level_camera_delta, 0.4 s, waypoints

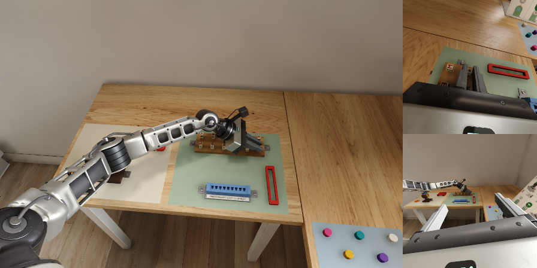R 145 426 -143, 5 7 100, 98 -18 -3, 110. L 171 676 483, 82 56 -8, -9 0 -100, 12. Camera 715, -2 78 62, 100 3 0

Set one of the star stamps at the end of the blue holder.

R500500500500500500500 L500487500500500500488
